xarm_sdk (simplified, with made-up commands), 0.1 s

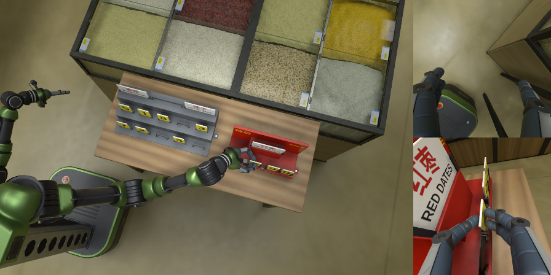R 444 -869 877, 18 -74 -65, -98 -13 -12, 8, tips 0 -13 145, 12 12 147, -12 12 146. L 531 159 661, 28 -1 -96, 59 -78 18, 126, tips 0 75 145, 12 -74 147, -12 -74 147. Base. Camera 191 -761 2210, 22 8 -97, 27 -96 -1
right.set_servo_cartesian([444.2, -869.0, 877.0, -169.1, -48.7, -90.6])
right.set_gripper_position(51)
right.move_thumb(0.0, -12.6, 145.0)
right.move_index(11.5, 11.8, 146.5)
right.move_middle(-11.5, 12.3, 146.0)
left.set_servo_cartesian([530.7, 158.8, 660.9, 169.6, -12.3, 39.4])
left.set_gripper_position(850)
left.move_thumb(0.0, 75.2, 145.4)
left.move_index(11.5, -74.1, 146.5)
left.move_middle(-11.5, -74.1, 146.5)
base.move(0.0, 0.0, 0.0)

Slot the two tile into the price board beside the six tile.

right.set_servo_cartesian([443.4, -867.7, 879.8, -169.1, -48.8, -90.6])
right.set_gripper_position(74)
right.move_thumb(0.0, -14.2, 144.8)
right.move_index(11.5, 13.6, 146.5)
right.move_middle(-11.5, 13.0, 146.1)
left.set_servo_cartesian([530.5, 159.0, 660.9, 169.5, -12.3, 39.4])
